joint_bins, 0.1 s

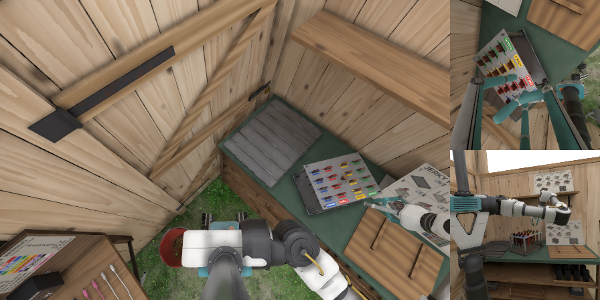R joints 110 140 -81 109 -83 99 16, 145 -612 276, 38 6 -92, -65 72 -22, 52, tips 0 -27 200, -38 -22 122, -23 13 199. Torso joints 443. Base. Camera 34 -12 1085, 42 0 -91, -1 -100 -1

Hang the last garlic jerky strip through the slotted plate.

127 128 128 128 129 127 128 75 128 128 128 128 128 128 128 128 128 128 128 128 128
